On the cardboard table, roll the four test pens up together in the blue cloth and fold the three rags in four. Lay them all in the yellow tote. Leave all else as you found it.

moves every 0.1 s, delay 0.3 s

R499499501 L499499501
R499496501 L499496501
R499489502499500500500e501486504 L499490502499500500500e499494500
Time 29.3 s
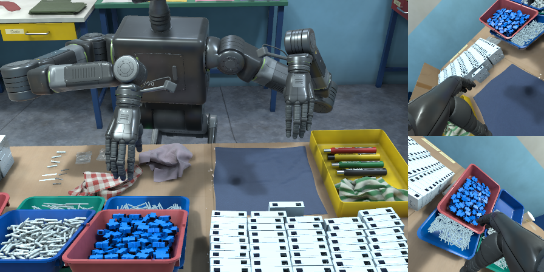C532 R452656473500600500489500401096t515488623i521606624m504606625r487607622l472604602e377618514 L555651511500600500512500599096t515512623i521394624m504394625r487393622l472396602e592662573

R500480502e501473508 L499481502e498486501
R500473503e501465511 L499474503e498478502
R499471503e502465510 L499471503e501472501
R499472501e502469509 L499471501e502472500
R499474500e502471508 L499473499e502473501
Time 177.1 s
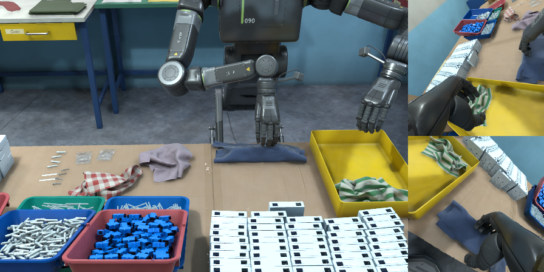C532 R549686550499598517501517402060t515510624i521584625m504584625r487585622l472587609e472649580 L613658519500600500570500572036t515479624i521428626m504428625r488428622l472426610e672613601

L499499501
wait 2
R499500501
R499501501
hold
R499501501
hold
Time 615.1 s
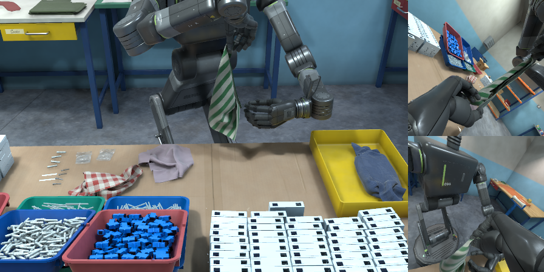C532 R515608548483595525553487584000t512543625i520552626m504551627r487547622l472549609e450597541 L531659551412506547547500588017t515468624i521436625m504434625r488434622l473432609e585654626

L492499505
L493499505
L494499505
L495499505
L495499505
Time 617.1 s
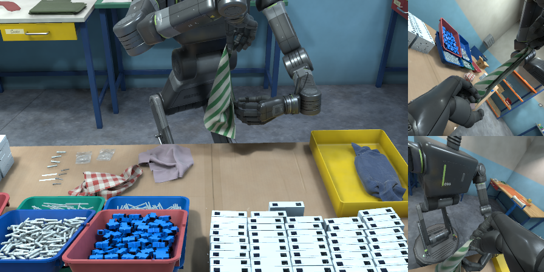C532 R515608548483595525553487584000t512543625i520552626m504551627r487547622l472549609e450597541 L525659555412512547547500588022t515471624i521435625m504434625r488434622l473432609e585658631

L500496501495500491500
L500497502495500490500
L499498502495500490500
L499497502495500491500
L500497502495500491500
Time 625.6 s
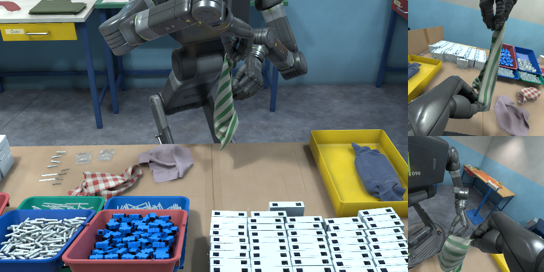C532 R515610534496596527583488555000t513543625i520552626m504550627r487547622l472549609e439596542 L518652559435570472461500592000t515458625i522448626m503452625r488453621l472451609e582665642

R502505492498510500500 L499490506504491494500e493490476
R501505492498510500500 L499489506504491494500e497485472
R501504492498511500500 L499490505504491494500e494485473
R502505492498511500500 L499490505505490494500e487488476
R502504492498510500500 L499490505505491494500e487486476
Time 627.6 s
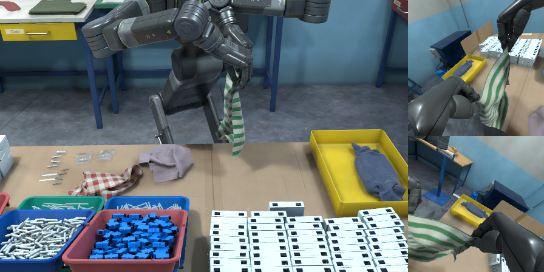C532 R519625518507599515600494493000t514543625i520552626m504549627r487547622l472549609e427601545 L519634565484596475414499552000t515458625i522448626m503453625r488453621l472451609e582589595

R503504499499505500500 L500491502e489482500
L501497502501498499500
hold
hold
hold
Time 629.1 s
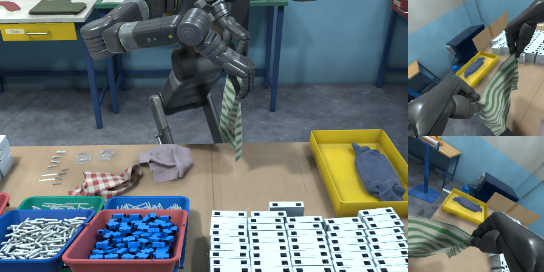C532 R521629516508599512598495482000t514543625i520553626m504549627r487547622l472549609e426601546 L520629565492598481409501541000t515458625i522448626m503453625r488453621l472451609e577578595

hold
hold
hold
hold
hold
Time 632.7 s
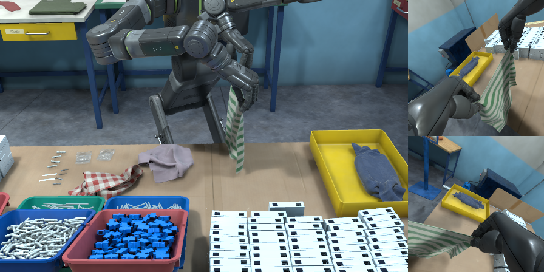C532 R524638514504599513598498481000t514543625i520553626m504549627r487547622l472549609e430605544 L523641566491598482414501552000t515458625i522448626m503453625r488453621l472451609e582580596

R513513502500500502500e512501499 L513512502500500502500
R513512502500500502500 L513512502500500502500
R514511502500500502500 L514511501501500502500
R513513502 L514513502
R514512501500500501500 L514512502501500501500
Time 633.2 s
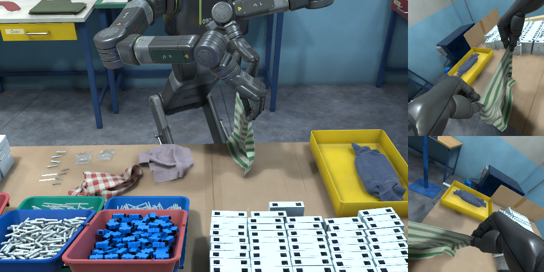C532 R529646514501599514598502481000t514543625i520553626m504549627r487547622l472549609e436606543 L528648566488598483414498552000t515458625i522448626m503453625r488453621l472451609e588584599

R515512501500500501500 L515512502
R516512502500500502500 L516512501500500501500
R516512502 L516512501500500501500e516513509
R516513502 L516513502501500501500e514514509
R516513502500501501500 L516513502501500501500e513509509
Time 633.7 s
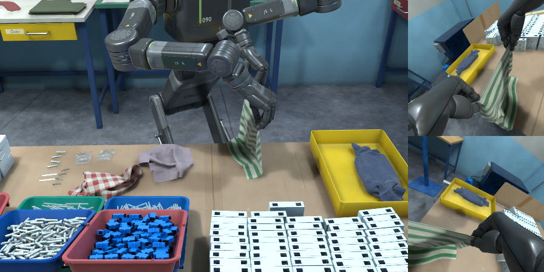C532 R536652514498599514598504481000t514543625i520553626m504549627r487547622l472549609e444609543 L536655566486598485415496552000t515458625i522448626m503453625r488453621l472451609e595588602

R515512502 L516513502500500501500
R515512502500500501500 L515513502500500501500
R515512502 L515512501500500501500
R515511502 L514511501
R514511501 L514511502
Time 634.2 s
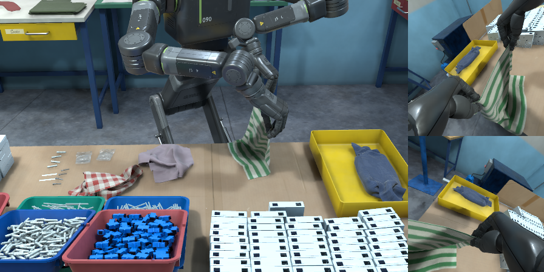C532 R545660514496599515598507480000t514543625i520553626m504549627r487547622l472549609e453612543 L544663567484598486415493552000t515458625i522448626m503453625r488453621l472451609e602593607

R513511501 L513511502
R513511501 L514511501
R513511501 L514511501
R514511502 L514511501
R513510502 L512510501e507502507
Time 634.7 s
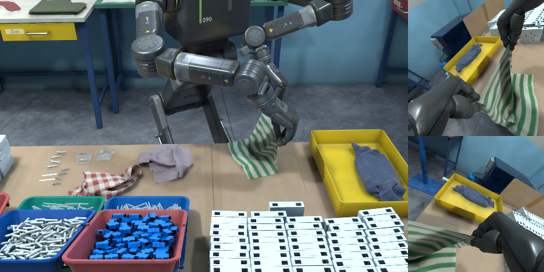C532 R552666514496599515598507481000t514543625i520553626m504549627r487547622l472549609e461615544 L551669567483598486415493552000t515458625i522448626m503453625r488453621l472451609e608596611

R508506501 L508506502e504500504
L503501501
hold
hold
R499498501
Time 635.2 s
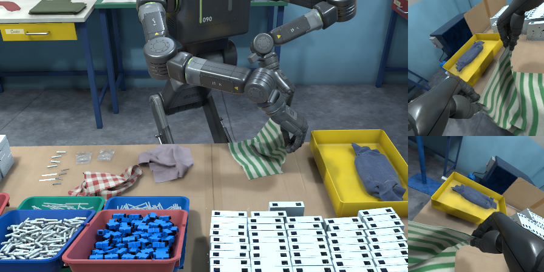C532 R558671514496599515598507481000t514543625i520553626m504549627r487547622l472549609e466617545 L557674567483598486415493552000t515458625i522448626m503453625r488453621l472451609e611598614

hold
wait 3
R499499500 L498499500
hold
hold
hold
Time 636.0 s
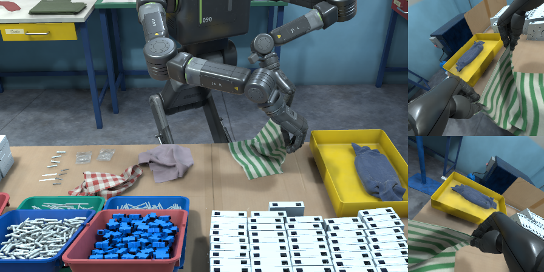C532 R557671514496599515598507481000t514543625i520553626m504549627r487547622l472549609e466617545 L556674567483598486415493552000t515458625i522448626m503453625r488453621l472451609e610597614

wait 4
R493490501 L493491500502500499500
R486482500 L486483499503501497500
R482478499500500499500e481488494 L481478498504502496500
R482479500500500499500 L481479499504502496500
R483479500500500499500 L482479499504501496500
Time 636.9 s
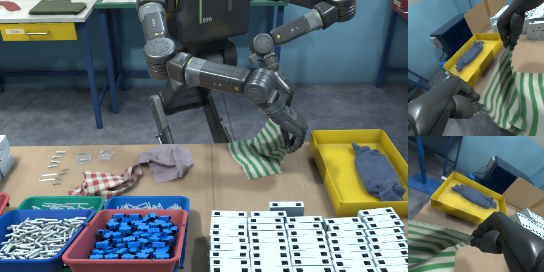C532 R556669514496599515598507481000t514543625i520553626m504549627r487547622l472549609e463616544 L555672567484598488415493552000t515458625i522448626m503453625r488453621l472451609e608596611

R483479500 L483480499504501496500
R483479500500500499500 L483479498504502497500e483485488
R484479500 L484479499503502497500
R483480500 L483480499503502497500
R483480499500500499500 L482481499503502497500
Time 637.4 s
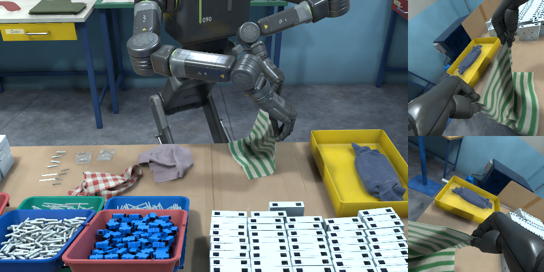C532 R547659514498599514598505481000t514543625i520553626m504549627r487547622l472549609e453611543 L546661566491599495416495554000t515458625i522448626m503453625r488453621l472451609e599589604

R483482499 L482482499
R483483499 L483483499500502499500
R482484499500499499500 L483484499499502499500
R482484499 L483484499499502499500
R482484498500500499500 L482484499499502499500e484488494
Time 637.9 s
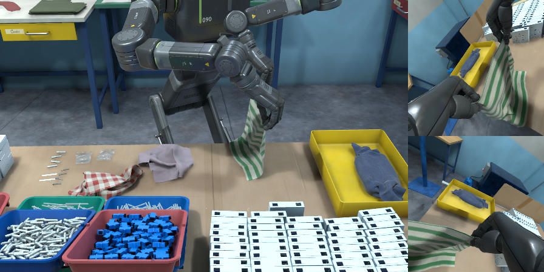C532 R537648513499599514598503481000t514543625i520553626m504549627r487547622l472549609e444607542 L536651565495600499418497557000t515458625i522448626m503453625r488453621l472451609e590584600

R483483498 L482485499499503499500e483483495
R482484499 L482485499e482484496
R482484499500500499500 L482485499500502500500
R482486499 L483486499500502500500
R484484499 L483485498499503499500
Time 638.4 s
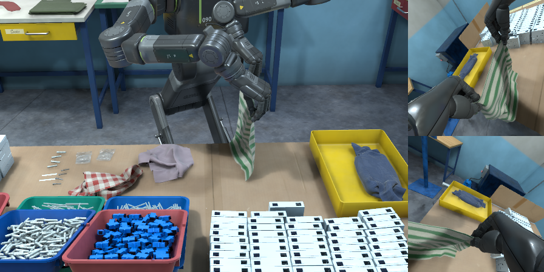C532 R528641511501599514598502481000t514543625i520553626m504549627r487547622l472549609e436604543 L528644564497600498420499560000t515458625i522448626m503453625r488453621l472451609e582578597

R485488499 L484488499499503499500
R485491499 L485492500500503500500
R486494500 L486495501
R487496501 L487496501500502500500
R487496501 L487496500499503500500
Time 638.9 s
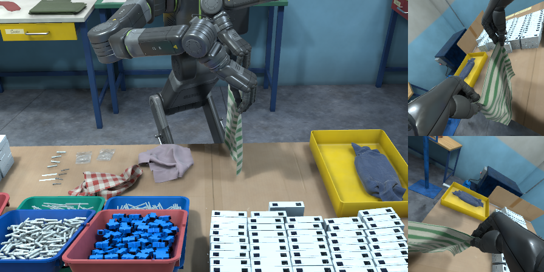C532 R519635510502599514598501481000t514543625i520553626m504549627r487547622l472549609e429603545 L518638562498600498423500564000t515458625i522448626m503453625r488453621l472451609e574575595

R487496500 L487496500
R487495500e488496504 L487496500500502501500
R488496500 L488496501500502500500
R492496501 L492497501500502500500
hold
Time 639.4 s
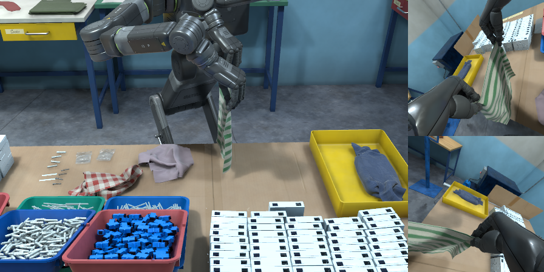C532 R512633510502599514598501481000t514543625i520553626m504549627r487547622l472549609e424602547 L511636562498600497425500566000t515458625i522448626m503453625r488453621l472451609e569575594

hold
R501499501
hold
hold
hold
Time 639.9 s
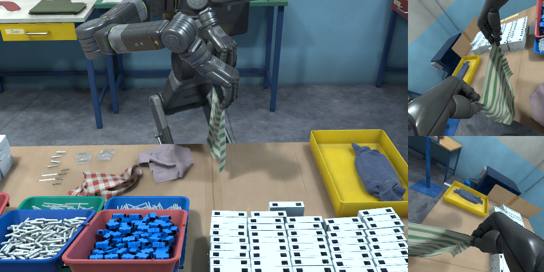C532 R510633510502599514598501481000t514543625i520553626m504549627r487547622l472549609e422602547 L509636562498600498426500568000t515458625i522448626m503453625r488453621l472451609e567574594

hold
hold
hold
hold
hold
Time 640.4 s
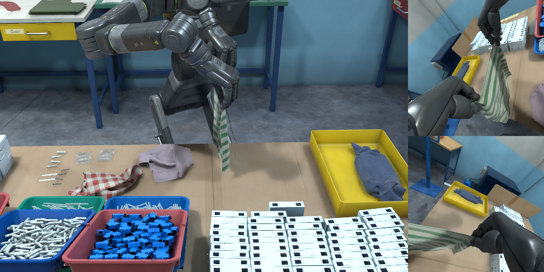C532 R510633510502599514598501481000t514543625i520553626m504549627r487547622l472549609e422602547 L509636562498600498426500568000t515458625i522448626m503453625r488453621l472451609e567574594

hold
hold
hold
R501499502 L501498501
hold
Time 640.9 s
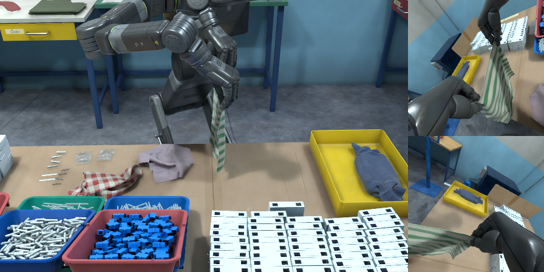C532 R510633510502599514598501481000t514543625i520553626m504549627r487547622l472549609e422602547 L509636562498600498426500568000t515458625i522448626m503453625r488453621l472451609e567574594

hold
R501499501 L501499502
hold
hold
hold
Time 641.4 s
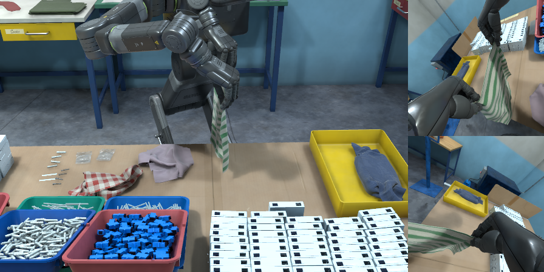C532 R510633510502599514598501481000t514543625i520553626m504549627r487547622l472549609e422602547 L509635562498600498426500568000t515458625i522448626m503453625r488453621l472451609e567574594

hold
hold
hold
hold
hold
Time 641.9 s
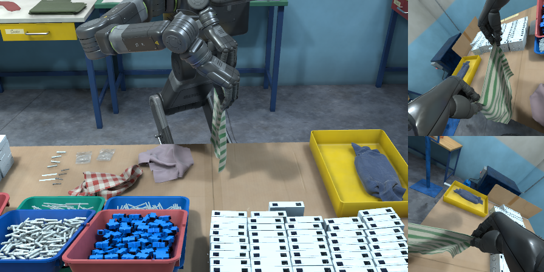C532 R510633510502599514598501481000t514543625i520553626m504549627r487547622l472549609e422602547 L509635562498600498426500568000t515458625i522448626m503453625r488453621l472451609e567574594

R502503501 L504504501
R504508500499500499500 L507509501
R505511500 L509511501
R506510500 L509511501
R507510501 L510510501e509509500
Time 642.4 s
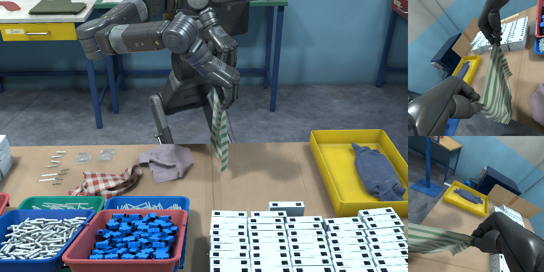C532 R510634510502599514598501481000t514543625i520553626m504549627r487547622l472549609e422602547 L510637562498600498426500568000t515458625i522448626m503453625r488453621l472451609e569575594

R508511501 L512510501e511516500
R511511501 L514511502e512518500
R513509501 L515510501500499501500e513511502
R514511502500500501500 L516511502500498501500e514509503
R514510502 L516510502500498501500e514513503
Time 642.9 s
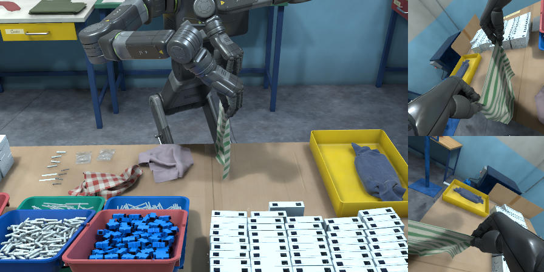C532 R513640509503599514598500481000t514543625i520553626m504549627r487547622l472549609e425605546 L515643562498600498426500568000t515458625i522448626m503453625r488453621l472451609e574581594

R515512502500500501500 L516512502
R515512502 L516512502501498500500
R516511501 L516511501
R516511502 L517512501500498501500
R517512502500500501500 L517513502500498501500
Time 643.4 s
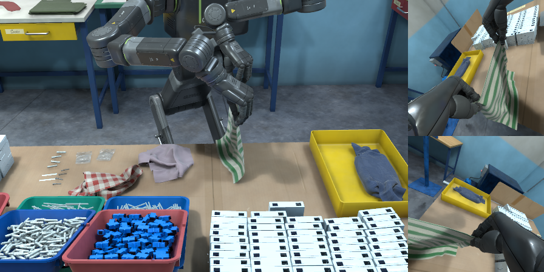C532 R522647509501599514598501481000t514543625i520553626m504549627r487547622l472549609e431608545 L523650562497600498424498566000t515458625i522448626m503453625r488453621l472451609e581587595

R517513502 L517513502500497501500
R518513502 L517512502
R517513502 L518513502500498500500
R517512502 L517513502500498500500
R517512502499500501500e517502499 L517513502500497500500
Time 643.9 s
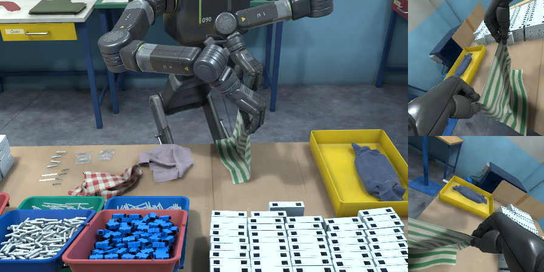C532 R530654509500599514598502481000t514543625i520553626m504549627r487547622l472549609e439611544 L532657562495600499422497563000t515458625i522448626m503453625r488453621l472451609e588591598

R517512502e517501499 L517512501
R518511502 L517512502500498500500
R518512502 L517512502
R517512502 L517512502500498500500
R517512502 L517512501
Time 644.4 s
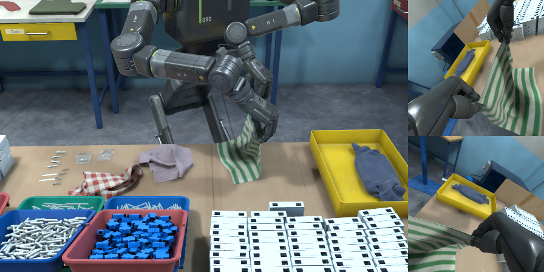C532 R538660509499599514598503481000t514543625i520553626m504549627r487547622l472549609e447613543 L540663562495600499420497560000t515458625i522448626m503453625r488453621l472451609e594594601

R517512502 L517512502500498500500
R518512502 L517512502e510503507
R517512502 L517512502500498500500e510502507
R517511502 L516511501
R516510501 L516511501500498500500
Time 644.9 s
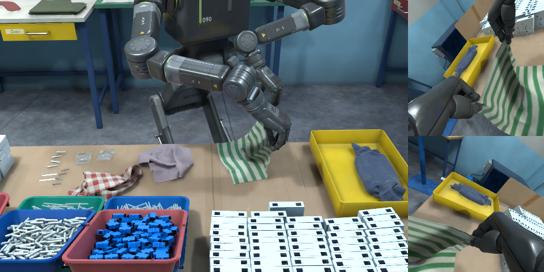C532 R548668510500599514598503481000t514543625i520553626m504549627r487547622l472549609e457616544 L549671562495600499418497557000t515458625i522448626m503453625r488453621l472451609e600597605

R516510502500500499500 L515510501499498500500
R515509502 L515509502499498499500
R515509502 L515509502e508509508
R515508501499501499500 L514509502499498499500e508510508
R515508501499500498500 L514508501499498499500
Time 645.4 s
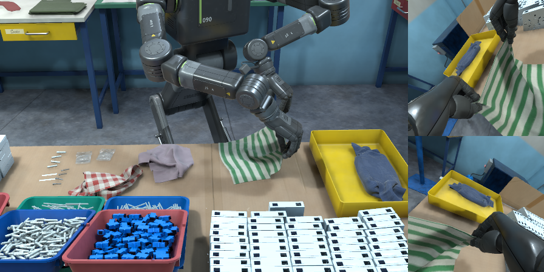C532 R556674510500599514598502481000t514543625i520553626m504549627r487547622l472549609e466619546 L558676562496600498416497555000t515458625i522448626m503453625r488453621l472451609e604600608

R515508501 L514508501499498499500
R515508502500500499500 L515508501
R514508502500501499500 L514508502500498499500
R508505502 L508505502500499499500
hold
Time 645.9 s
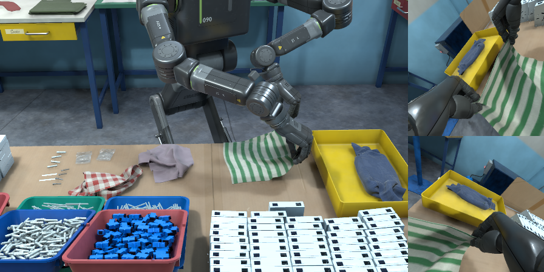C532 R563678510502599513598501481000t514543625i520553626m504549627r487547622l472549609e475621549 L564681562497600497415499552000t515458625i522448626m503453625r488453621l472451609e608603612

hold
L499499500
hold
hold
hold
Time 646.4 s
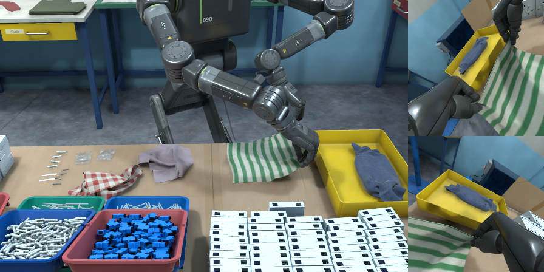C532 R566680510503599513598500481000t514543625i520553626m504549627r487547622l472549609e478622550 L567683563498600497414500551000t515458625i522448626m503453625r488453621l472451609e609604613

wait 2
R499498500 L498499501
hold
L499499500
hold
R499499501
hold
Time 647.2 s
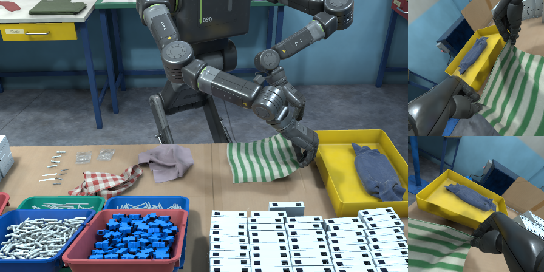C532 R566680510503599513598500480000t514543625i520553626m504549627r487547622l472549609e478621550 L567683563498600497414500551000t515458625i522448626m503453625r488453621l472451609e609604613

R495496501500499499500 L496496501499501499500
R489492501500499498500 L490492501499502498500
R484489501500500497500 L485488501498502497500
R483488501500500497500 L483487501498503497500
R482489501500500497500e475497493 L483488501498503497500e489494490
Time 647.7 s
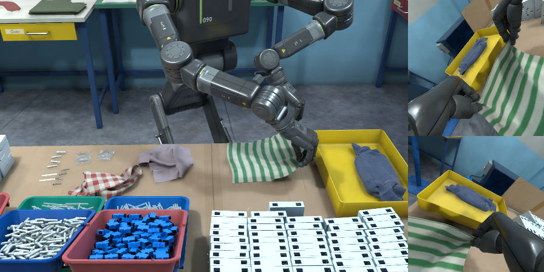C532 R565679510504599513598499481000t514543625i520553626m504549627r487547622l472549609e475622549 L566682562499600496415501553000t515458625i522448626m503453625r488453621l472451609e608604612

R482491501499500496500 L482491500498503497500e487495488
R480493500499500496500 L481493501498503496500
R479495500499500495500 L478496501497503496500
R478496500500500495500 L478497501497503496500
R478500501500500495500 L478499501497503496500
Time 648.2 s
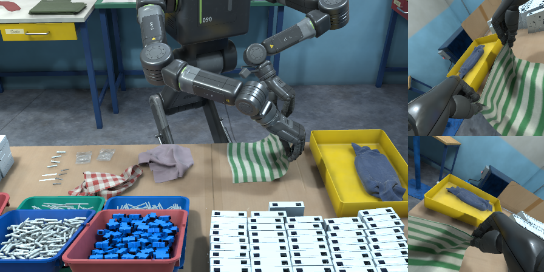C532 R555674510511599512598492481000t514543625i520553626m504549627r487547622l472549609e460622546 L556677562505600492418509557000t515458625i522448626m503453625r488453621l472451609e602602606

R479502501499500494500 L479501501497504495500
R479506501499500494500 L480505501496504495500
R480507500499500494500 L480508501496504495500e478508489
R481508500499500494500 L480508501496504496500e478507490
R481509500499500495500 L481508501496504496500e478507491
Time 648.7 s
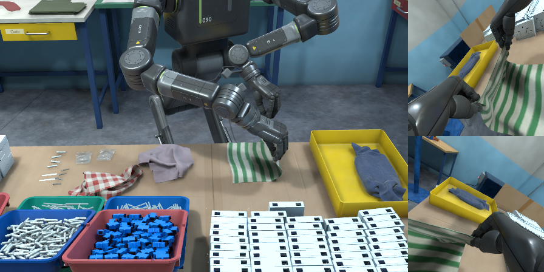C532 R545675510520597510597482481000t514543625i520552626m504549626r487547622l472549609e446626547 L546678562512598486423518561000t515458625i522448626m503453625r488453621l472451609e591605600

R481510501499500495500 L482509501496504496500e480512493
R483509501499500495500 L484509501496504496500e484519497
R485510501499500495500 L485508501496504496500e489524501
R486510500499500495500 L486508501496504496500e489526503
R486511501499500495500 L486509502497504497500e488524503
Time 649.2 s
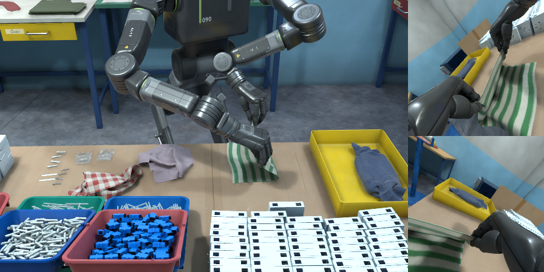C532 R535681509530595508594472482000t514543625i520552626m504549626r487547622l472549609e436631551 L536683562518596478430528565000t515458625i522448626m503453625r488453621l472451609e581611596

R485510501499500495500 L486509501497503497500e488522503
R486509501499500495500 L486508501496503496500e488522504
R487509500499500496500 L487508501496503497500e489521505
R489509500500500497500 L489507502497503498500e491516504
R490508501500500497500 L492507501498503498500e492513504
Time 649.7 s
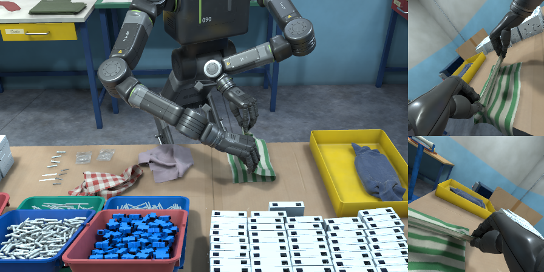C532 R528687509538592507591463482000t514543625i520552626m504548626r487547622l472549609e429637556 L529688562523593471436537567000t515458625i522448626m503453625r488453621l472451609e575623598

R492507501499500497500 L492507501498503498500e493512504
R492507501499500498500 L492507501498503499500e492512504
R492508501500500498500 L491507502498502499500e492512503
R491507501500500498500 L492506501498502499500e492511504
R491507501499500497500 L492506501498503498500e492511504
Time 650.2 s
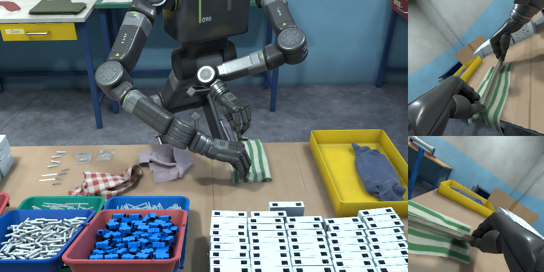C532 R523691509543590506590459483000t514543625i520552626m504548626r487547622l472549609e427641560 L524692562524591467441541569000t515458625i522448626m503453625r488453621l472451609e571631600

R493504500 L494504501e494508503
L497503502499501499500
L499499501499500500500
R501499501
hold
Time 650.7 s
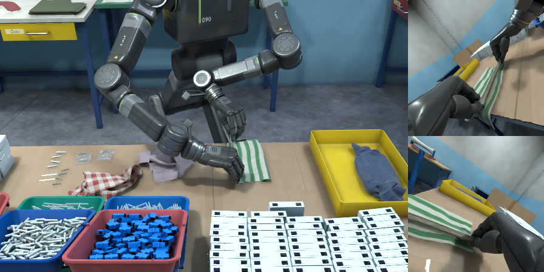C532 R519694509546589505588456483000t514543625i520552626m504548626r487547622l472549609e426643563 L521694562526590464444544570000t515458625i522448626m503453625r488453621l472451609e568635602

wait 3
L501499502
R502498501 L502500502
hold
hold
R500499501
hold
